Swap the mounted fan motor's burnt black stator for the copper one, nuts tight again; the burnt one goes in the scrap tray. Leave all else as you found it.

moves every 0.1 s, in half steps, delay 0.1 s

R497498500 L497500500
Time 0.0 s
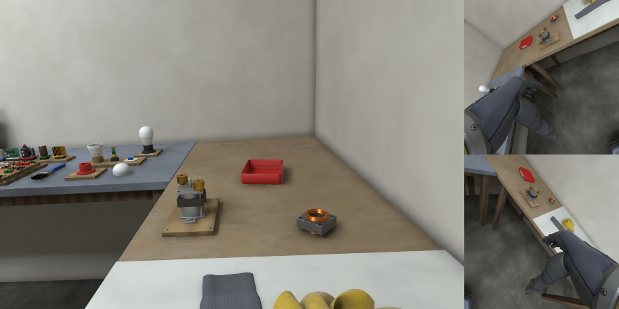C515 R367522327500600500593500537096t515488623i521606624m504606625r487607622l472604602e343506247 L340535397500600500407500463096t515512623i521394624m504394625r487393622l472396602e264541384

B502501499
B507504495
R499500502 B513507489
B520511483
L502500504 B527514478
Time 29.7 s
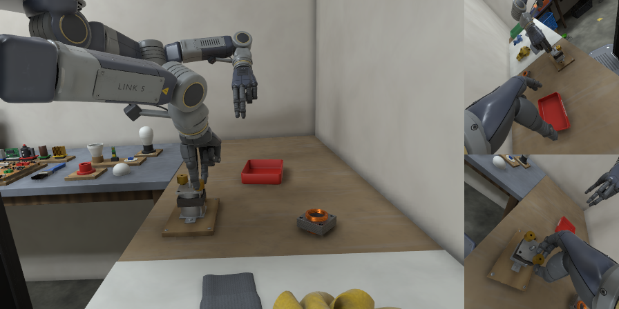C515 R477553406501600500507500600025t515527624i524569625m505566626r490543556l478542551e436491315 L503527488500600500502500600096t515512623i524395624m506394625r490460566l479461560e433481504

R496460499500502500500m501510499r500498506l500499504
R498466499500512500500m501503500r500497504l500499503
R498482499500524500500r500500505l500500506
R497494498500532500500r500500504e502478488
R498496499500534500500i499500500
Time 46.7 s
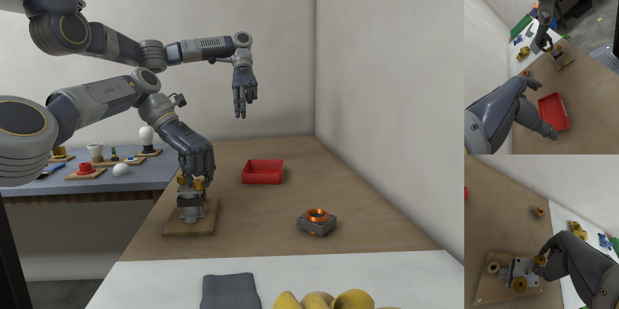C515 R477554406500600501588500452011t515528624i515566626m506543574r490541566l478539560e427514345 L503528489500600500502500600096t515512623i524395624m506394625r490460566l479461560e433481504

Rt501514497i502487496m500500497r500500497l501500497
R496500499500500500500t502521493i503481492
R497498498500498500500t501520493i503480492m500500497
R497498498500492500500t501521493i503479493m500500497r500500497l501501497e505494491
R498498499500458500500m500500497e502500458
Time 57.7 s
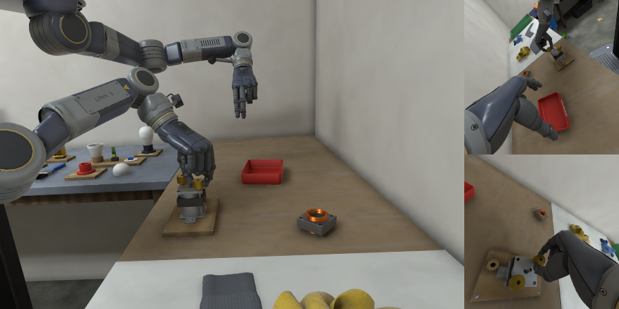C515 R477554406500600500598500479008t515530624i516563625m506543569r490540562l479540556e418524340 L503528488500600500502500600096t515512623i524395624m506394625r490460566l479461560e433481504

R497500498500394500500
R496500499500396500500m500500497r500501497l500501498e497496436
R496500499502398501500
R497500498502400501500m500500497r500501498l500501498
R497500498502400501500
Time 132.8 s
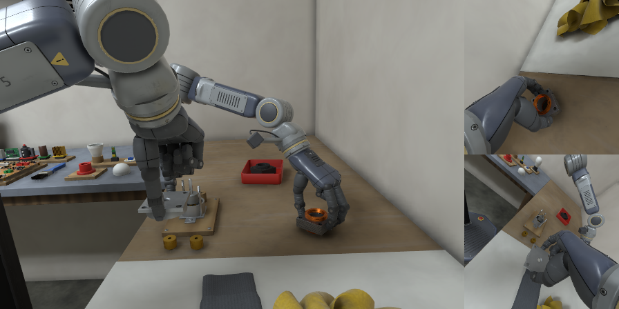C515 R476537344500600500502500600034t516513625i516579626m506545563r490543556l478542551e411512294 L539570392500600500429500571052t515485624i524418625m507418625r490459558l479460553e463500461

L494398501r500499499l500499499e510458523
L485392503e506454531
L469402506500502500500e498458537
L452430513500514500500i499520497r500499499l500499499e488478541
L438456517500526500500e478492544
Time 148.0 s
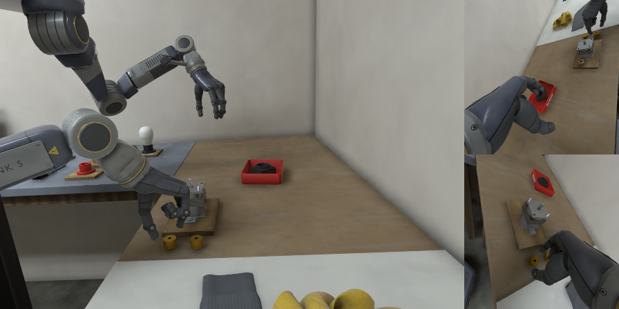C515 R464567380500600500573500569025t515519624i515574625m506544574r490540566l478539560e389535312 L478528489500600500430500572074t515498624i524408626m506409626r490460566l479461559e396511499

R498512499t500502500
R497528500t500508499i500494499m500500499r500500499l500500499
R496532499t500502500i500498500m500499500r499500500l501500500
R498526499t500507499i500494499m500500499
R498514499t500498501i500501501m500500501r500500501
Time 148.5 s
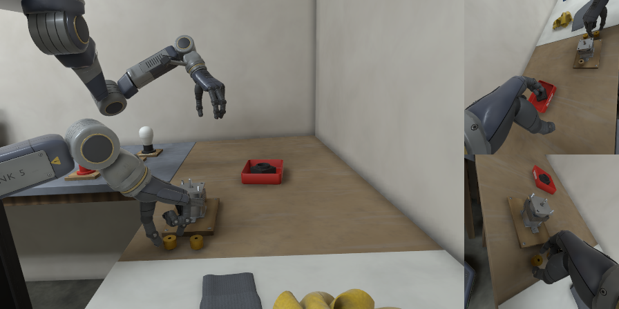C515 R464573380500600500573500569018t515524624i515571625m506543574r490540566l479539559e387536314 L478528489500600500430500572074t515498624i524408626m506409626r490460566l479461559e396511499

R497504500t500498500
hold
Rt500504500i500496500
Ri500494500
hold
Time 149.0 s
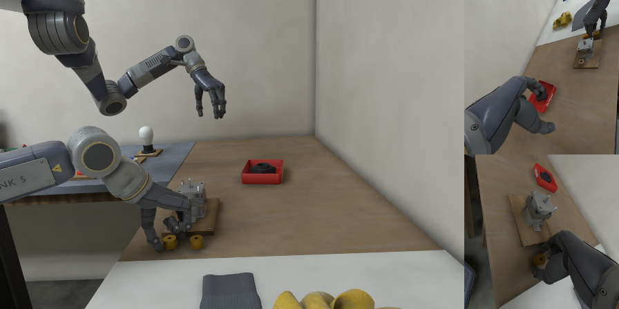C515 R464574380500600500573500569017t515524624i515570626m506543575r490540566l479539560e386536314 L478528489500600500430500572074t515498624i524408626m506409626r490460566l479461559e396511499

Rt500504500i500495500
Rt500504500i500494500
Rt500504500i500494500
Rt500503499i500495499
Rt501512496i502489496m500500497r500500498l500501498
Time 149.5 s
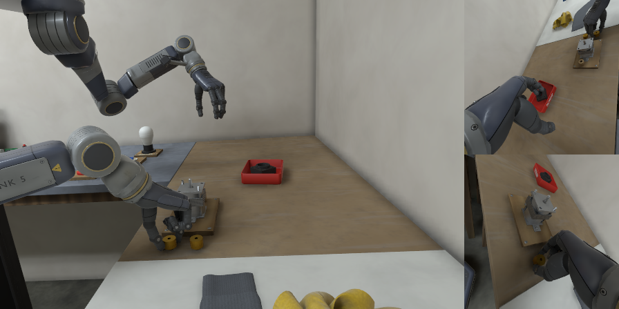C515 R464574380500600500573500569011t515528625i515565626m506543575r490540566l479539560e386536314 L478528489500600500430500572074t515498624i524408626m506409626r490460566l479461559e396511499

Rt502520493i503482493r500500497l500500497
Rt502522492i503480492m500500497
Rt502521493i503479493m500500497r500500497l501500497
Rt501517495i502483494m500500497r500500497
Rt501511497i502489497m500500497l501501498
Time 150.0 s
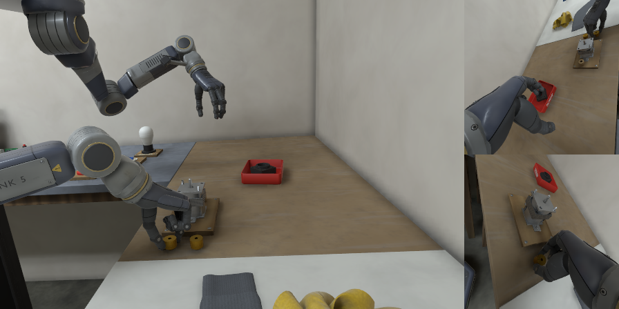C515 R464574380500600500573500569008t516530624i515563625m506544570r490540562l479539556e386536314 L478528489500600500430500572074t515498624i524408626m506409626r490460566l479461559e396511499

Rt500509498i501491498m500500497r500500497l500500498
Rm500500497l500500498
R498494499m500500497r500500497l500500498
R498474499m500500497l500501498
R498448499e524490486
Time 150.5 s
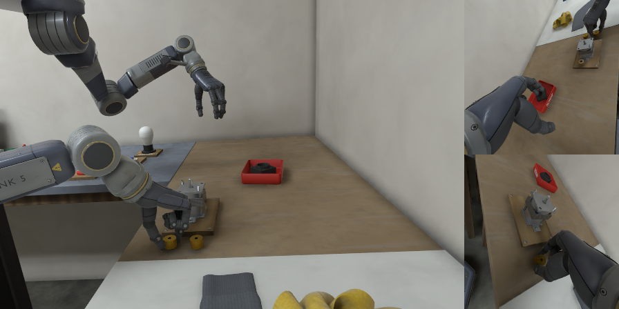C515 R464572380500600500573500569010t515529624i515564626m507544566r491540558l479540553e387536314 L478528489500600500430500572074t515498624i524408626m506409626r490460566l479461559e396511499

R498422499m500501498r499501499e537482479
R499406502t501511497i502489496m500501498l500501499
R499408514500494500500t501513497i502487496
R499424527500488500500t502515496i503485495r500501499
R499452530500478500500t502517495i503484495
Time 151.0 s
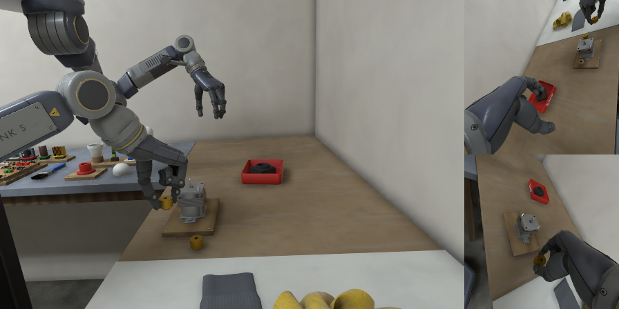C515 R465550383500600500570500572010t515529624i515563625m507545563r490541557l478541551e401529310 L478528489500600500430500572074t515498624i524408626m506409626r490460566l479461559e396511499

R498476524500470500500t502519494i503482494r500502499
R500488523500464500500t502521493i503480493
R498492524502464501500
R498494529502464501500
R499496533501464498500i502480492
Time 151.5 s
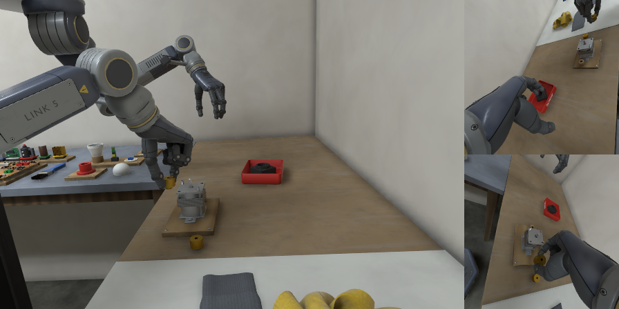C515 R465546391499600500543501590009t515530624i517563625m507545563r490543556l478541551e412523311 L478528489500600500430500572074t515498624i524408626m506409626r490460566l479461559e396511499

R500498536501464498500
R500500536500464500500
R500498536500464500500e539472521
R500498536503464500500t504521493e537472524
R498498534503464500500
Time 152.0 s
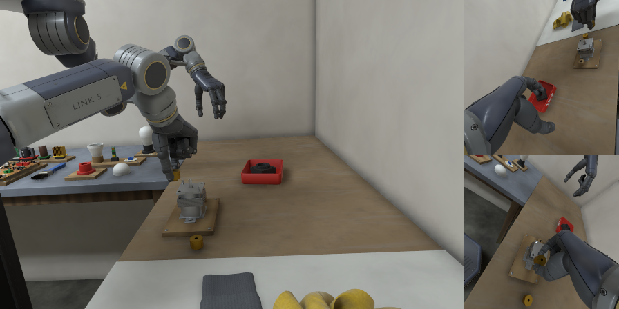C515 R465546402500600500509500600009t515530624i517563625m507545563r490543556l478541551e422516316 L478528489500600500430500572074t515498624i524408626m506409626r490460566l479461559e396511499

R498498534500464500500
R498498534500464500500
R500498536500464500500
R500498536501464498500
R498500532501466498500
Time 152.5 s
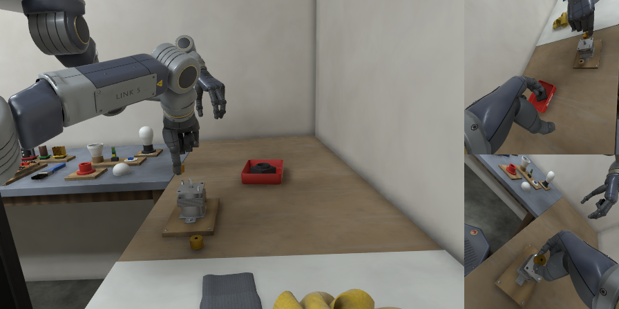C515 R466546412500600500474500596009t516530624i517563625m507545563r490543556l478541551e430509328 L478528490500600500430500572074t515498624i524408626m506409626r490460566l479461559e396511499

R498502524500470500500
R498504519500474500500
R497512513
R498520509500496500500
R498516503
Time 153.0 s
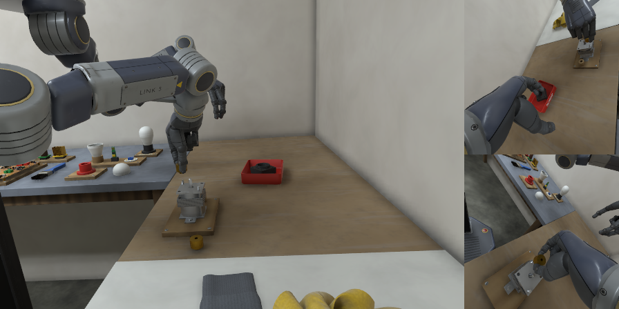C515 R466549417500600500456500590009t516530624i517563625m507545563r490543556l478541551e433505336 L478528489500600500430500572074t515498624i524408626m506409626r490460566l479461559e396511499

R497508500
hold
hold
hold
R497500498501500498500
R494506498502500494500
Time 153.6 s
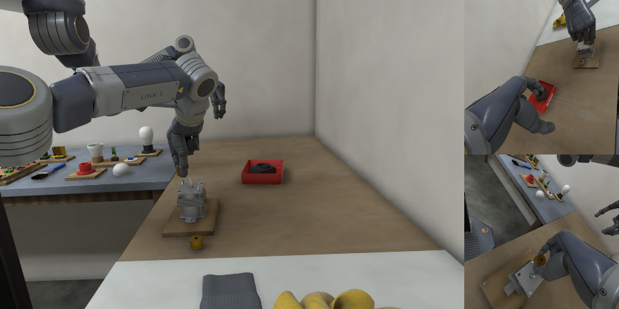C515 R466550418500600500456500590009t516530624i517563625m507545563r490543556l478541551e433506336 L478528489500600500430500572074t515498624i524408626m506409626r490460566l479461559e396511499

R493508497502500494500
R494508498501500496500
R497510498
R498510499
R498510499
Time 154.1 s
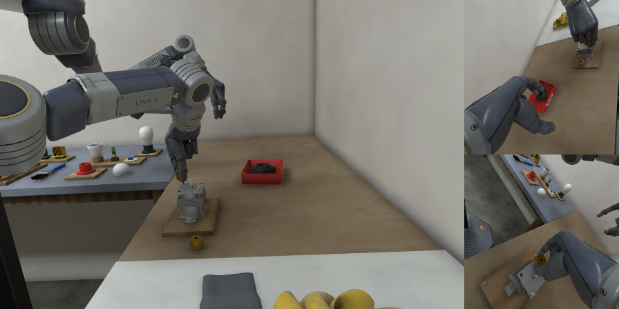C515 R466553417503600501456501590009t516530624i517563625m507545563r490543556l478541551e431508335 L478528489500600500430500572074t515498624i524408626m506409626r490460566l479461559e396511499

R498508499
hold
Rt504521492i502481493
R498498499
hold
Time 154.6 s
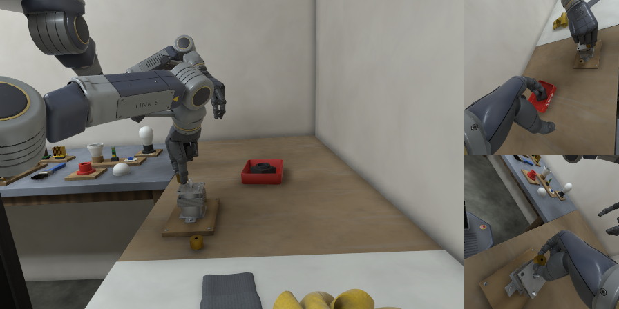C515 R466554417503600501456501590009t517530624i516563625m507545563r490543556l478541551e431508335 L478528489500600500430500572074t515498624i524408626m506409626r490460566l479461559e396511499

hold
hold
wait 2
R496500499500504500500
R496502499500516500500t501521493
R497504498499550502500
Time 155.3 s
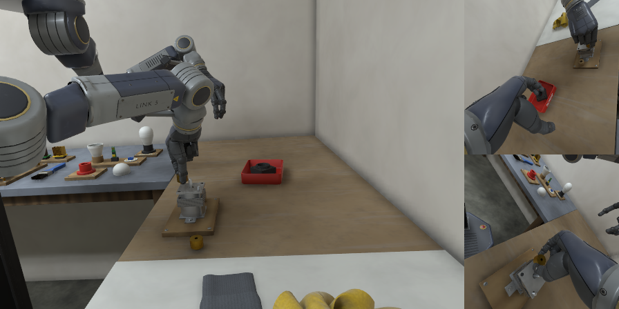C515 R466554417503600501459501591009t518530624i516563625m507545563r490543556l478541551e430510334 L478528489500600500430500572074t515498624i524408626m506409626r490460566l479461559e396511499

R496504499499584502500
R497502500500598500500e447560470
R497502500501600498500
R499502502498602499500
R499502502498600499500
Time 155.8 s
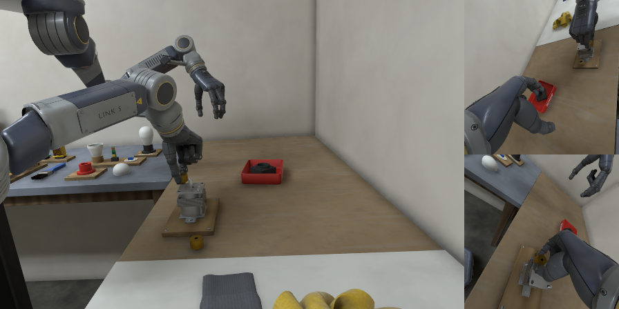C515 R466554418502600499537501593008t516530624i516563625m507545563r490543556l478541551e419522329 L478528489500600500430500572074t515498624i524408626m506409626r490460566l479461559e396511499

R498502499500602500500
R498502499500606500500
R500502500498610499500
R501502498498610499500
R500502497498610499500
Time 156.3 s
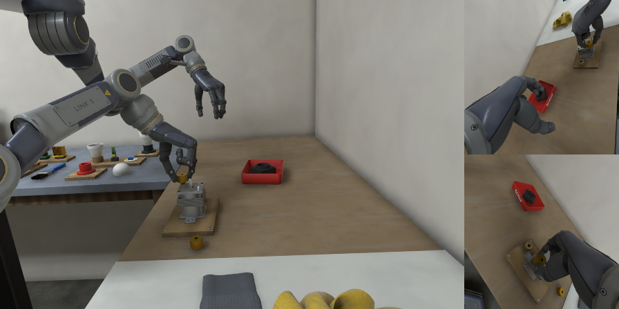C515 R466554418499600498598501520008t516530624i516563625m507545563r490543556l478541551e416525344 L478528489500600500430500572074t515498624i524408626m506409626r490460566l479461559e396511499

R500502497498612499500e513464595
R498500496500584497500t501511497i501490497
R497498495502536497500t500499500i500499500
R494498495504480498500t500498500i500501500
R497498495503430500500t500497500i500502500
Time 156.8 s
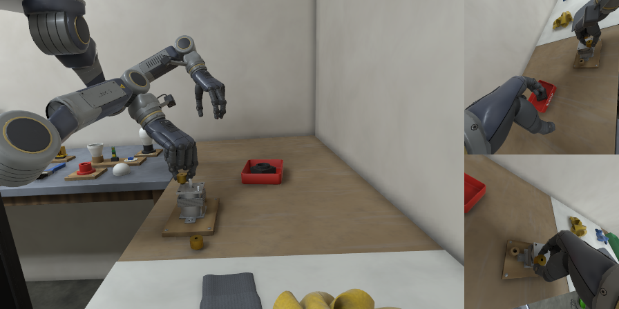C515 R466554418499600500590501456011t516529624i516564625m507545563r490543556l478541551e417522355 L478528490500600500430500572074t515498624i524408626m506409626r490460566l479461559e396511499

R495500496500400500500t500497500i501503500
R496500499500392500500i500503500e490520413
R497498500500390500500i500502500
R497498500500390500500
R497498500503394500500m500499504r500498502l500499502
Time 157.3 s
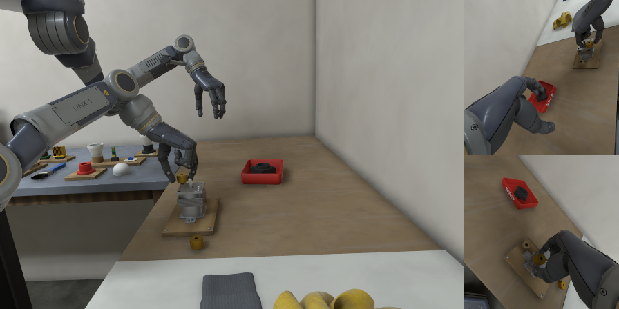C515 R466554417499600499588501548016t516525624i516568625m507545563r490543556l478541551e415526334 L478528489500600500430500572074t515498624i524408626m506409626r490460566l479461559e396511499

R498498499503398500500t499499500i499501500m500498507r500499504l500498505
R500498497502400501500m500498507
R500498497502400501500m500500506r500499506
R501498498502400501500t500504500i500495500m500501505r500499506l501500505
R500498500502396501500t500504500i500495500r500499505
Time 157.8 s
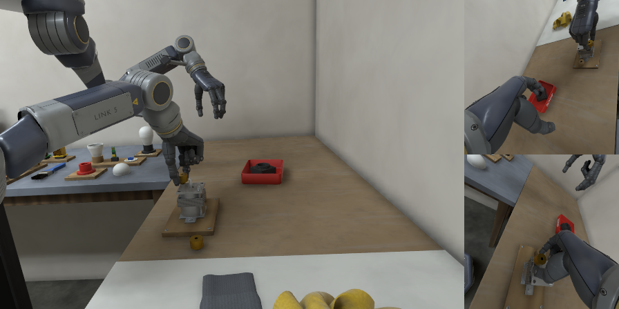C515 R466554417500600499510501599016t515525624i515569625m507543571r490541562l478539556e424517330 L478528489500600500430500572074t515498624i524408626m506409626r490460566l479461559e396511499

R497496500502404501500t500504500i500495500
R497496500502442501500t499503500i500500499
Rt499503501i500501500
R497498498501502498500t500505499i501493499l500500499
R497498498501508498500t501513496i502485496m500500497r500500497l500500497
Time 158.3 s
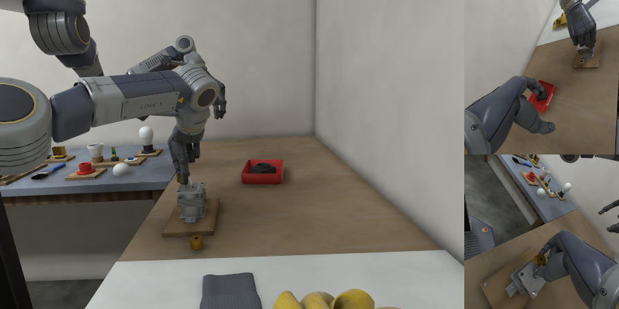C515 R466554417499600500457500590012t515528625i515566625m507544574r490540566l479539560e431509338 L478528490500600500430500572074t515498624i524408626m506409626r490460566l479461559e396511499

R496498499500510500500t502520493i504478493
R498500499498520499500i504478492m500500497r500500497
R497500498498556499500t502520493m500500497r500500497l501501498e480526461
R497500498500590500500m500500497l501501498
R497498498500600500500m500500497r500500497l501501498
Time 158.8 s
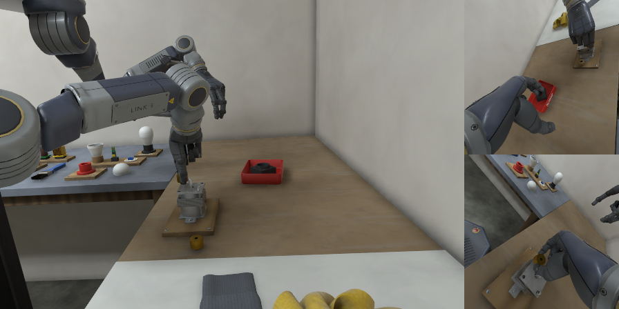C515 R466554417500600499489501599008t514530624i517563625m507544570r490540562l479540556e425516330 L478528490500600500430500572074t515498624i524408626m506409626r490460566l479461559e396511499

R497498498500598500500t504520493m500500497r500500497l500500498
R498498499500598500500
R498498499498598499500t506519493m500500497r500501497l500500498
R497498498498600499500
R497498498498604499500m500500497l500501498
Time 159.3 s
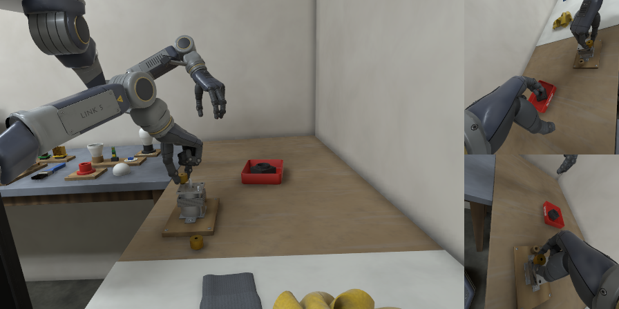C515 R466554417499600500573500568008t514530624i517563625m507544565r490540558l479540553e416525332 L478528490500600500430500572074t515498624i524408626m506409626r490460566l479461559e396511499

R497498500498608499500
R497498500498608499500m500501498r499501499e513484582
R497498498498608499500
R497498498497606500500t505518495i502481494
R496498499499572502500t502509498i501492498
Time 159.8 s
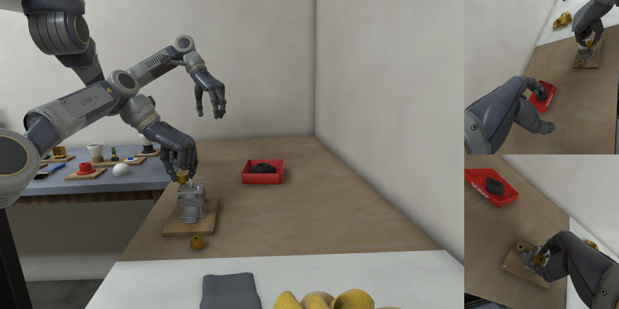C515 R466554417500600501596500474009t515530624i517563625m507545562r490542556l478541552e417522354 L478528489500600500430500572074t515498624i524408626m506409626r490460566l479461559e396511499

R496496499500524500500t499500500i500501500m500499501r501499500
R498498499500468500500t499498500i500502500
R497500498500420500500t500497500i500503500e499520430
R497500498500398500500t500497500i500503500
R497500498500392500500
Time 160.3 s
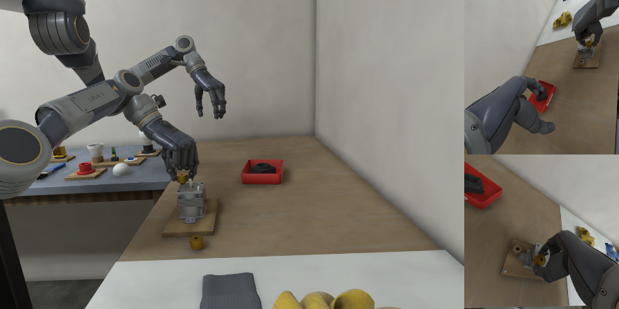C515 R466554417500600500600500491013t515527624i516566626m507544563r491541557l478541552e416525344 L478528489500600500430500572074t515498624i524408626m506409626r490460566l479461559e396511499

R497500500500390500500m500500503r500499502l500499502
R497498500502390501500t500499500i499501500m500500506r499501505l500499503e508494432
R497498500502392501500m499500507r499500505l500499503
R498498499502398501500i499501500m499500506l501498503
R498498499502400501500m500500502r500500502l501499505
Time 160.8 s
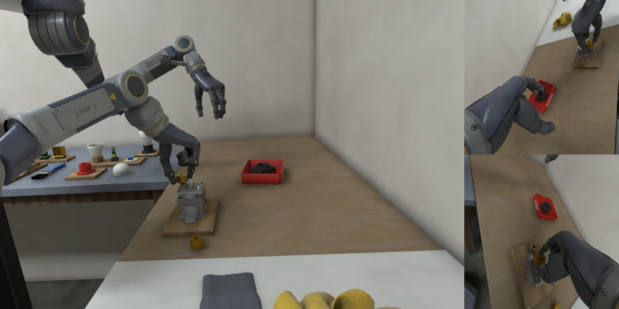C515 R466555417500600499559501581016t515525624i516569626m506544569r490541561l478540555e419522328 L478528489500600500430500572074t515498624i524408626m506409626r490460566l479461559e396511499

R500498497502400501500m500500502r500500502
R500498497502400501500t501504500i500494500m500500503r500500504
R498498499502396501500
R497496500504408501500l500500501
R497494500503450500500t500503500i500499499
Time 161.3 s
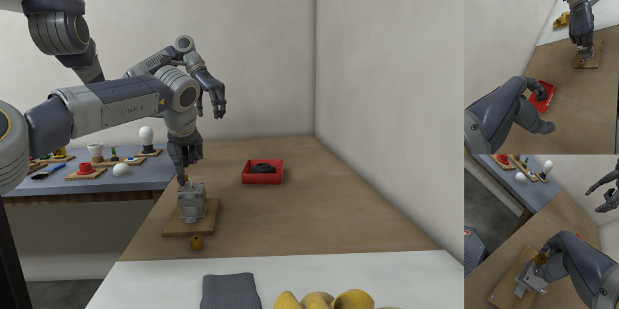C515 R466555417500600499469501595011t515528624i515566626m506543574r490540566l479539559e431510336 L478528489500600500430500572074t515498624i524408626m506409626r490460566l479461559e396511499

Rt499500500i500496499
Rt500509498i501489497m500500499r500500499l500500499
R497498498500500500500t501517495i502482495m500500497r500500497l501500497
Rt502521493i503478492
Rm500500497r500500497
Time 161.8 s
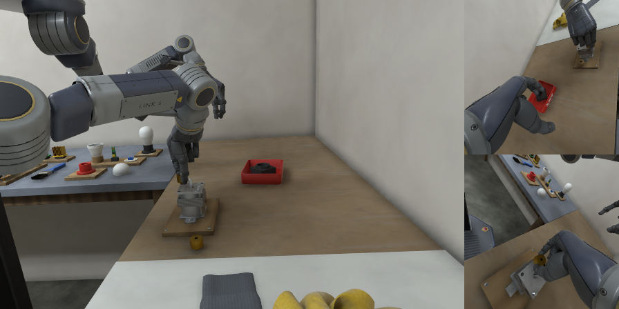C515 R466554417500600500456500590009t515530624i515563625m506544572r490540564l479539558e431508338 L478528489500600500430500572074t515498624i524408626m506409626r490460566l479461559e396511499

R498498499500502500500t502520493m500500497r500500497l501500497
R498498499500504500500i504479492m500500497
R497500498500522500500m500500497r500500497
R498500496498560499500m500500497r500501497l500500498
R498500496498590499500e463542444
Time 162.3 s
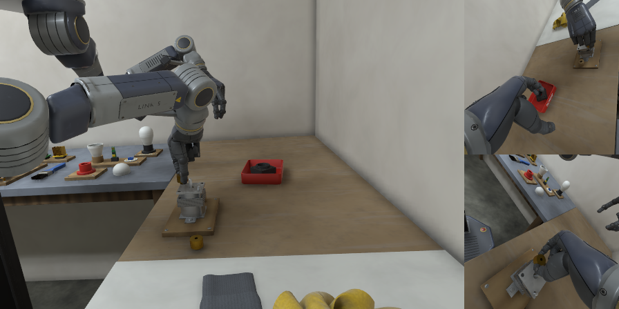C515 R466554417499600500469500595008t514530624i516563625m506544568r490540560l479539555e428512333 L478528490500600500430500572074t515498624i524408626m506409626r490460566l479461559e396511499

R497500498501598498500m500500497r500501497l500500498
R497500498501596498500
R498500499500598500500
R498500499498600499500t505519494m500501498r500501499l500501499
R497500498498602499500
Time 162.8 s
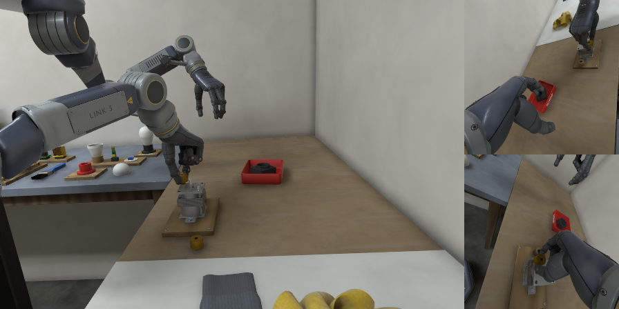C515 R466554417499600500557500582008t514530624i517563625m506544564r490541557l479539552e418523329 L478528489500600500430500572074t515498624i524408626m506409626r490460566l479461559e396511499

R497500498500606500500
R497500498498610499500r499501499l500501499e505500571
R497500498497610500500
R498498499497610500500
R497498500498608499500t504518494i502481493r500501500l500501500
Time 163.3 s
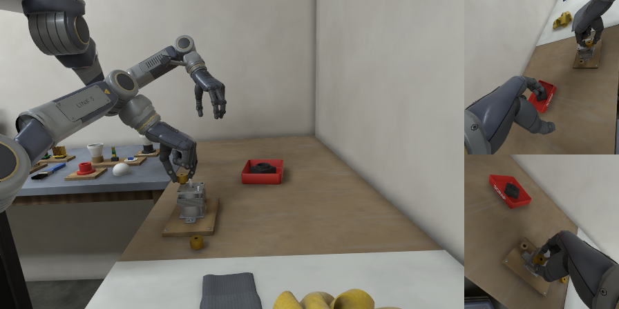C515 R466554417499600500600501494009t515530624i517563625m506545563r490542556l478541551e418523348 L478528489500600500430500572074t515498624i524408626m506409626r490460566l479461559e396511499

R496498499498574499500t501509498i500492498
R496498499500524500500t501500500i500501500r500499500l500499500
R497498498500468500500t500498500i501502500r500499500l500499500e504506470
R497500498500420500500t500497500i501502500
R497500498502396501500t500496500i501503500
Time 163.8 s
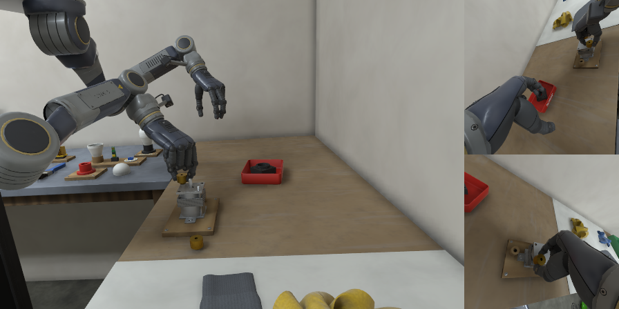C515 R466554417500600500596500471012t515528624i517565626m506545563r490542556l478541551e418523349 L478528490500600500430500572074t515498624i524408626m506409626r490460566l479461559e396511499

R497500498502390501500e490518410
R497498500500390500500i500502500m500500501r500500501l501500501
R497498500503390500500i499501500m500499505r500499502l501500503
R497500500503394500500m500500506r500499506l501499503e517482444
R498498499503398500500i499501500m500500506r500499505l501499506
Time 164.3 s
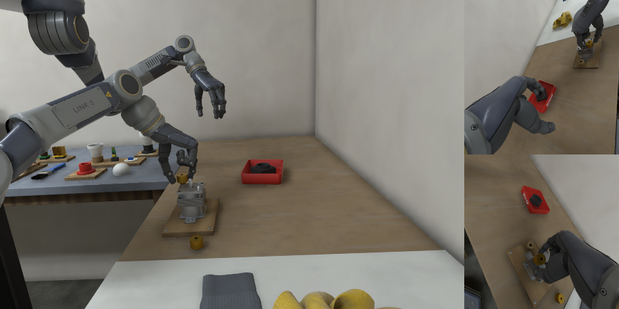C515 R466555417499600499574501568016t515525624i517568626m506544566r490541558l478541553e418523329 L478528489500600500430500572074t515498624i524408626m506409626r490460566l479461559e396511499

R500498497502400501500i499501500m500500506l500499504
R500498497502400501500m500499504r500500502l500500503
R500496500502400501500t500504500i499495500m500499504r500500504l500500503
R499496502502398501500
R497496500502410501500t500504500i500494500
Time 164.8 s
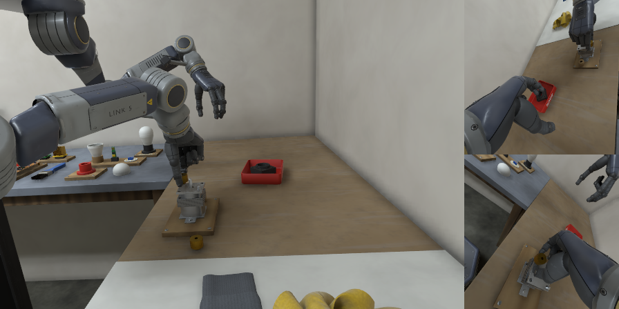C515 R466555417500600499487501599014t515526624i515567626m506543573r490540564l478540559e429511332 L478528489500600500430500572074t515498624i524408626m506409626r490460566l479461559e396511499

R497496500503450500500t500504500i500499499
R498496499503488500500
R497498498500504500500t500505499i501493498
R497498498500508500500t501512496i502484496m500500497r500500498l501500498
R497498498500510500500t502519493i504477493r500500497
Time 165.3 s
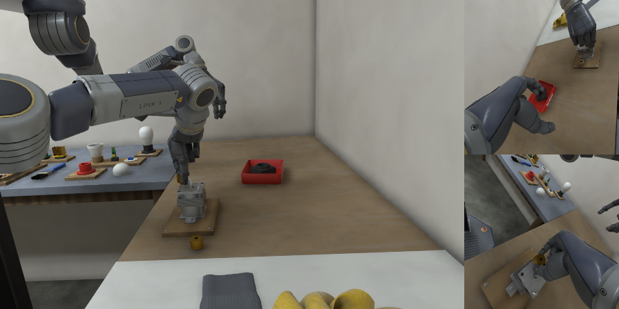C515 R466554417500600500459500591010t515529624i515564625m506543574r490541566l478540560e431508336 L478528489500600500430500572074t515498624i524408626m506409626r490460566l479461559e396511499

R498500499500522500500t502520493m500500497l501500497
R498500496498556499500m500500497r500500497
R495500496498588499500m500500497r500500497l501500498
R497500498500598500500t504520493m500500497l500500498e450556470
R497500498500598500500m500500497r500500497l500500498
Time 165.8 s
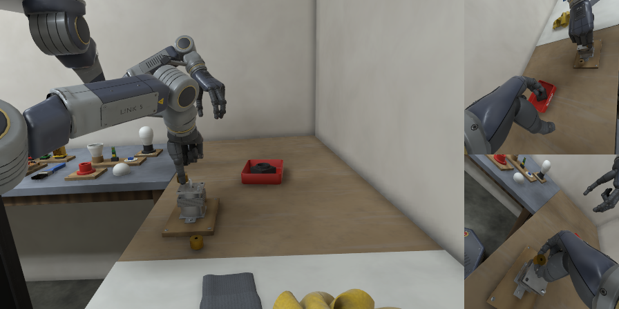C515 R466554418500600500508500600008t513530624i517563626m507543569r490540561l479540556e423518328 L478528489500600500430500572074t515498624i524408626m506409626r490460566l479461559e396511499

R497500498498598499500
R497500498498598499500t506519494m500500497r500501497l500501498
R497500498498600499500
R496500499498604499500
R496500499498608499500m500501498r500501498l500501498
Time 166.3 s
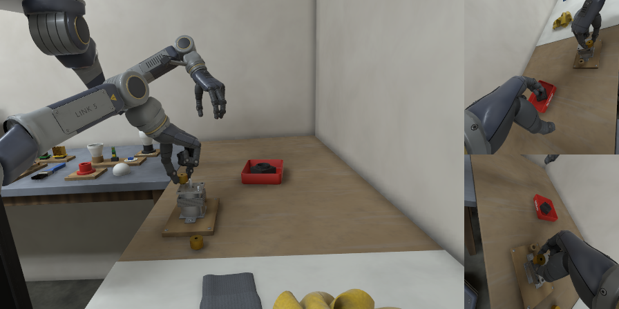C515 R466554417499600501585500552008t515530624i517563626m507543565r490541558l478541553e415526335 L478528489500600500430500572074t515498624i524408626m506409626r490460566l479461559e396511499

R496500499498608499500
R497500500497608500500e516472592
R497498500497606500500t504518495i501481493m500501499r499501499
R496498499498572499500t502508498i500491497
R496498499498524499500t500501500i500501500m500500501r500500501
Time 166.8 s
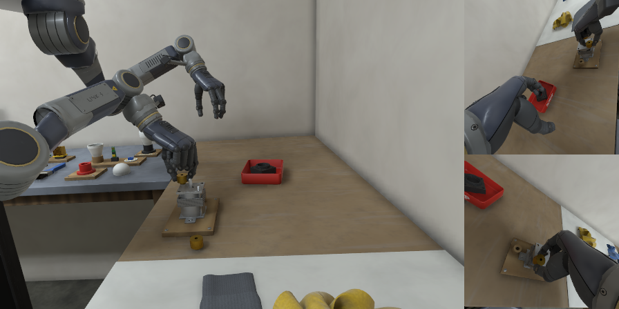C515 R466554417500600501591500458009t515529624i516562625m507545563r490542556l478541551e417521356 L478528490500600500430500572074t515498624i524408626m506409626r490460566l479461559e396511499

R496498499499470502500t500499500i501502500m500499501
R497500498499422502500t500497500i501503500
R497500498500396500500t500496500i501503500e494524411
R496500499500390500500i501503500
R497500500500390500500i500503500m500500501r500499501l500499501
